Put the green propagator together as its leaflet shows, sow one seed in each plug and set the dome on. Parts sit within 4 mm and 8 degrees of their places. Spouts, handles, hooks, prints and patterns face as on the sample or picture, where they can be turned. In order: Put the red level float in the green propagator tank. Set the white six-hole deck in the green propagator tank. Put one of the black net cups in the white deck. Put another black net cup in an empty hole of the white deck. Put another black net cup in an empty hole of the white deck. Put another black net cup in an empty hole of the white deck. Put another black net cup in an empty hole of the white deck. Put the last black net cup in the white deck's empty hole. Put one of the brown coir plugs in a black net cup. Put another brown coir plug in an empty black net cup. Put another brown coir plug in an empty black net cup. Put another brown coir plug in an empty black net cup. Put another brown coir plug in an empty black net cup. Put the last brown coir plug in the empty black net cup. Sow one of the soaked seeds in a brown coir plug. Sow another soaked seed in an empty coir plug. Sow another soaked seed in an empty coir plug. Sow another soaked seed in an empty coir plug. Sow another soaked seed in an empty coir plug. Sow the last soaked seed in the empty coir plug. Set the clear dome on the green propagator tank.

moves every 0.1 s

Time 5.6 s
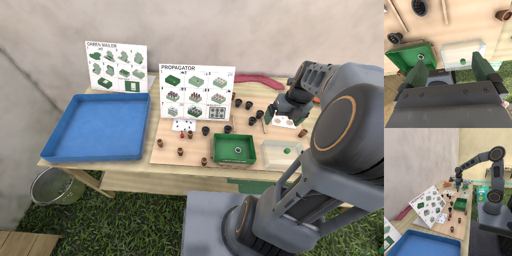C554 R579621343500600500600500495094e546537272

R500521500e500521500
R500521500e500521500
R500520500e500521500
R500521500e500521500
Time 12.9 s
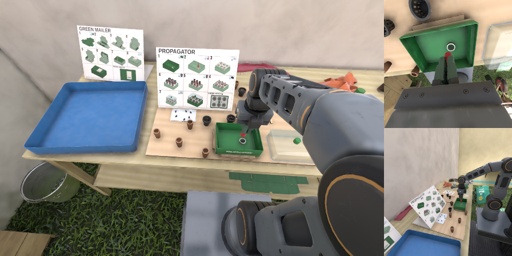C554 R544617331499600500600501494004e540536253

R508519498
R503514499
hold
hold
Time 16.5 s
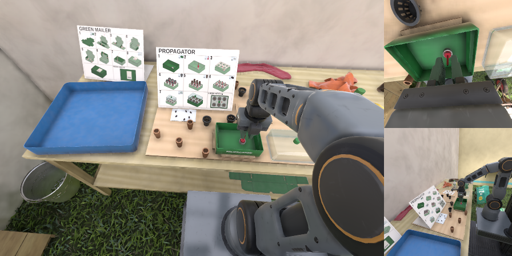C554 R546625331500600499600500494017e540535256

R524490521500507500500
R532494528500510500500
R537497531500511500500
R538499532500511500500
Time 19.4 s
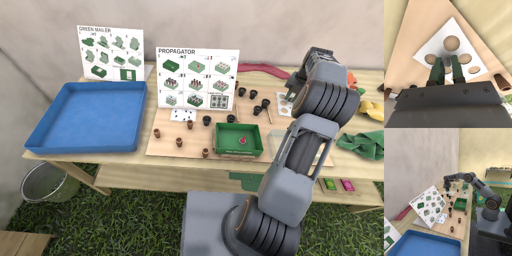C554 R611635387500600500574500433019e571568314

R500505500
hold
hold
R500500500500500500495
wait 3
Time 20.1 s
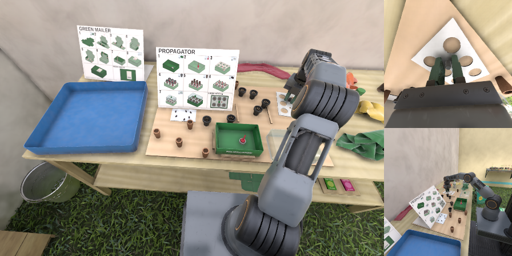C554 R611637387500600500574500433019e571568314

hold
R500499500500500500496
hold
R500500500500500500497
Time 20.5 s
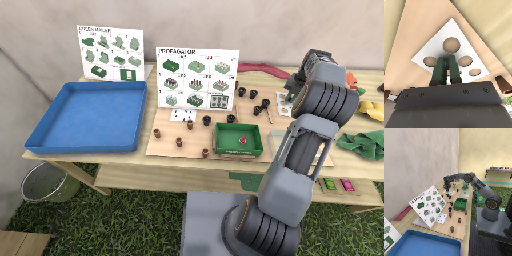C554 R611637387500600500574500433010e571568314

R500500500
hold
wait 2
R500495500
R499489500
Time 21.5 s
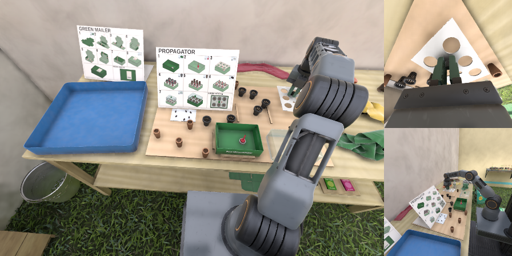C554 R606624384500600500580500440010e568563311

R473481480500483500500
R473489480500482500500
R473495480500482500500
R473497480500482500500
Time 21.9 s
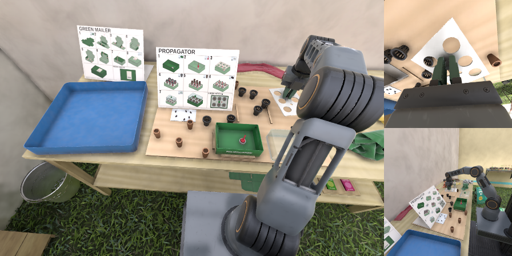C554 R594619375500600500593500464010e560551301

R472499480499482500500
R472499480499483500500
R473499480500483501500
R473500480500482501500
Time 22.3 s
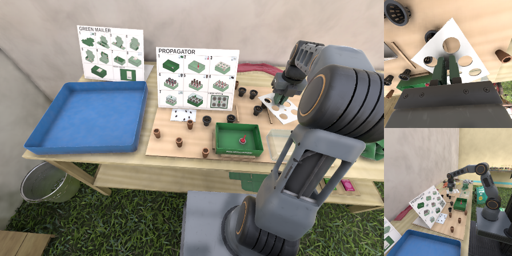C554 R582619366500600501599500490010e553544292

R473500480499482500500
R472500480499482500500
R473499480500483500500
R473499480500483500500
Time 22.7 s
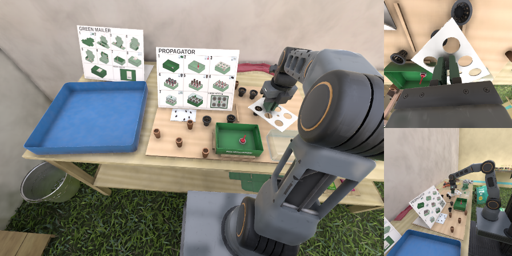C554 R570619358500600500599499517010e548539282

R472500480499482500500
R472500481499482501500
R473500480500483501500
R473500480500483500500
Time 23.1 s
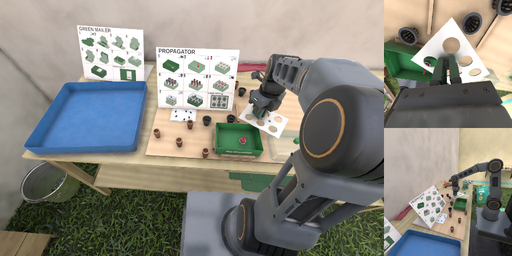C554 R558619349500600500591500543010e543537273

R473499480500482500500
R473499480499482500500
R473500480499482500500
R473501481500483500500
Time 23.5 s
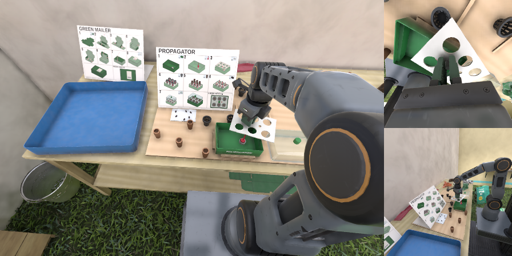C554 R546619340501600500575500566010e541535263

R474500481500483501500
R475500482499484501500
R479501485499487500500
R483502488500489500500
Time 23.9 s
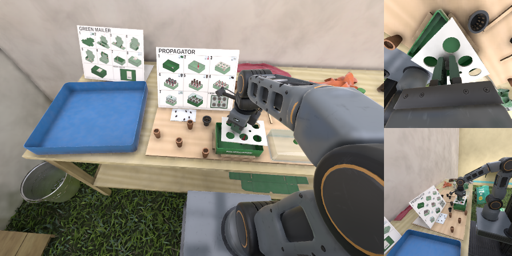C554 R537619334500600500561500579010e540535256

R489504492500493500500
R495505496500496500500
R498503499
hold
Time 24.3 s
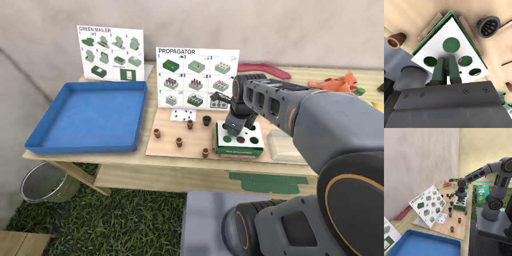C554 R534621331501600500555500584010e541535254

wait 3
R500501500
R500503500500501500500
R500505500
R500505500
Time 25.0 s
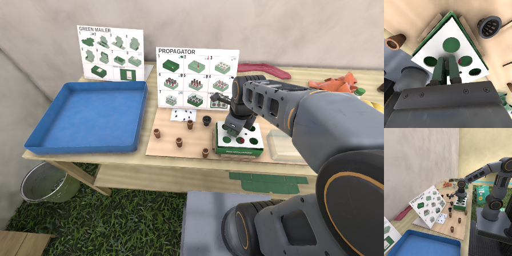C554 R534622331500600500556500583010e541535255

R500504500500501500500
R500504500
R500505500
R500505500
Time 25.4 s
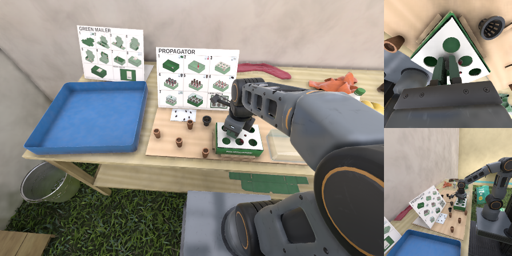C554 R534624331500600500556500583010e540535256

R500505500
R501505500
R501505500
R500504500
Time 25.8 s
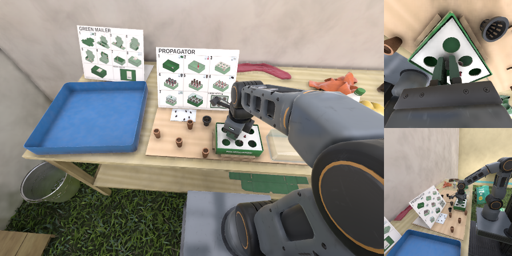C554 R534627331500600500556500583010e540535257

R500504500
R500505500
R500500500
hold
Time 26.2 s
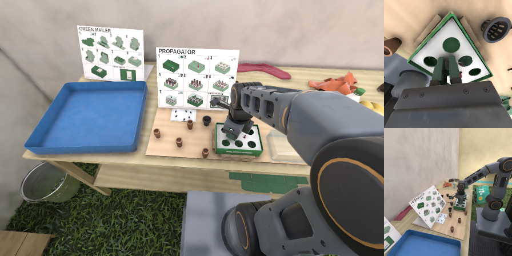C554 R534627331500600500556500583010e540535257

hold
hold
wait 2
R500492500
R500486500
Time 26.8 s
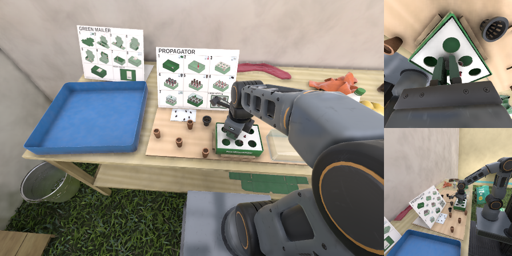C554 R534625331500600500556500583010e540535257

R500490500
R500497500
hold
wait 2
R501501501
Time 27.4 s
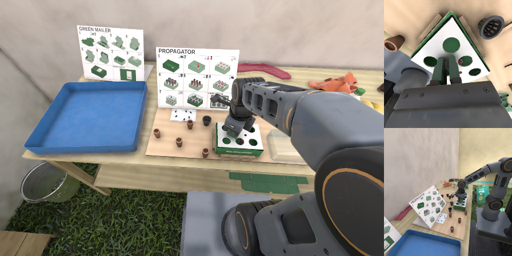C554 R534623331500600500556500583010e540535255

R501503501
R501504500499500500500
R501504500
R501504500
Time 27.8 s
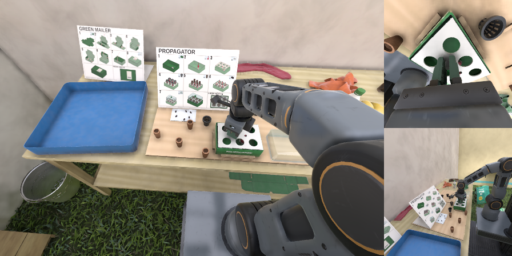C554 R534625331501600499556500583010e540535257

R500505500
R500506500
R500506500
R500500500500500500500
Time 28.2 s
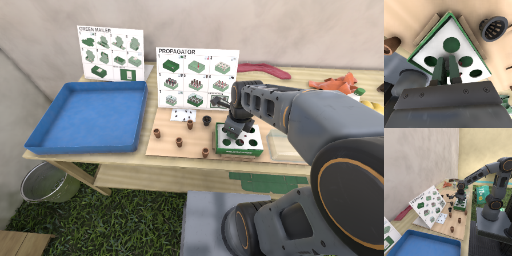C554 R534626332501600500556500583010e540535258

hold
hold
hold
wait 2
R500495499499499501500
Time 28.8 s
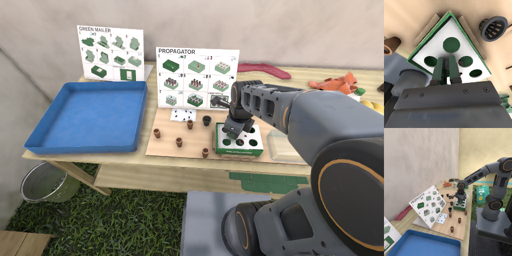C554 R534626331501600499556500583010e540535257

R500490499
R500492500
hold
hold
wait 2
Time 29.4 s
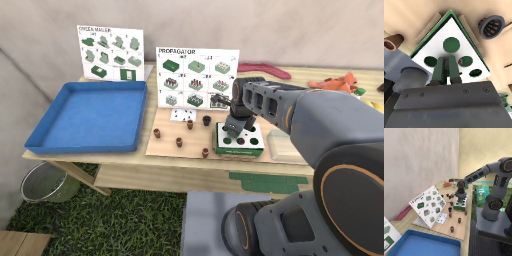C554 R534624331500600499556501583010e540535256

R500501500500500502500
R499503500501500505500
R499504500501500505500
R500505499501500503500
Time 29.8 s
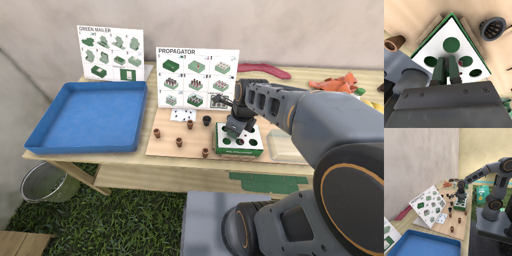C554 R534625331496600500556503583010e540535256

R500506499
R500506500
R500506500
R500505500
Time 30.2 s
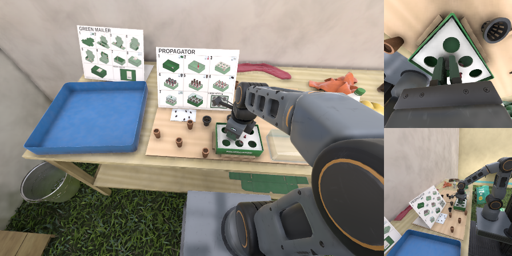C554 R534627331494600500556503583010e540535257

R500499500
R500499500
hold
hold
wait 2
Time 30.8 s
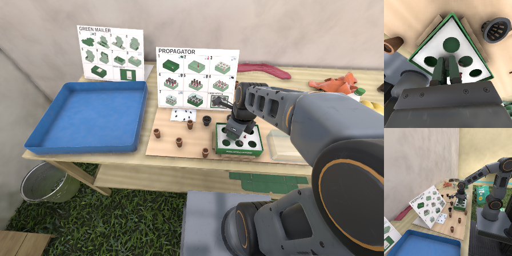C554 R534627331494600500556503583010e540535257

R500500500500500501512
hold
hold
hold
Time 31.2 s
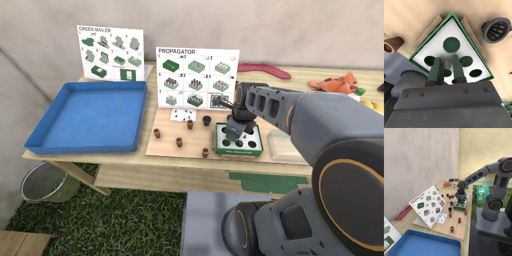C554 R534627331494600500556503583022e540535257

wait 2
R500499500
R500493500
R499486501500501499500
R495484505500504499500
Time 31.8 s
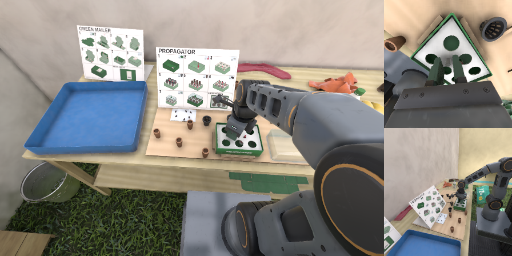C554 R534624331494600500556503583022e540535255

R489486511499507499525
R483490518499512499500
R478495522500515499500
R475498524500517499500
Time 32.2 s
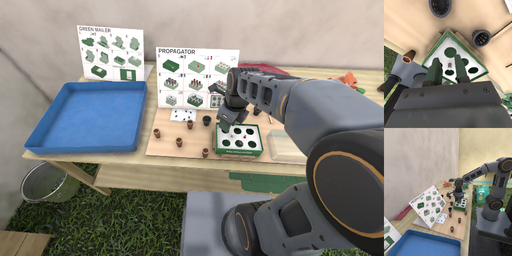C554 R527620338496600500569502572033e540535261

R475499525499517498500
R477501524499516498500
R479502522499515499500
R482503518500512500500
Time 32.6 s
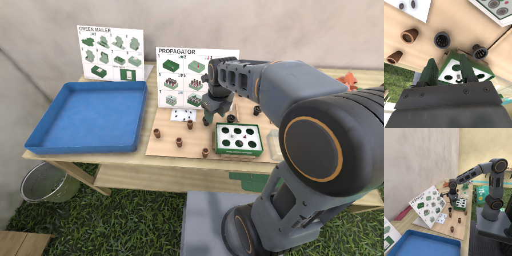C554 R517620349499600499585501553047e537537273

R485504514500510500500
R491506509500506500500
R496507505500503500500
R498505501
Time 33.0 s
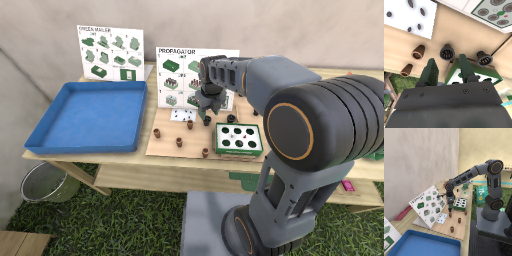C554 R512622353499600499590501544047e534538278

hold
R500500500
hold
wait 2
R501506500500500500497
